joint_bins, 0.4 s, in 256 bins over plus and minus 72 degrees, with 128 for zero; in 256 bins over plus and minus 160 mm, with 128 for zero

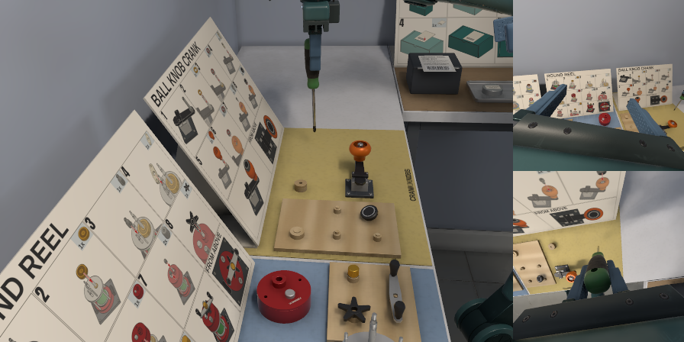R joints 91 61 -71 84 -91 110 40, 485 -397 194, 0 1 -100, -29 -96 -1, 32. L joints 70 47 -25 124 -119 75 17, 498 167 409, 85 -47 -24, -52 -82 -24, 110. Torso joints 367. Camera 800 538 546, -16 -84 -52, -97 22 -5

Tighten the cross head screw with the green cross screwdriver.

152 125 108 131 142 129 111 65 129 128 128 127 128 129 128 255 125
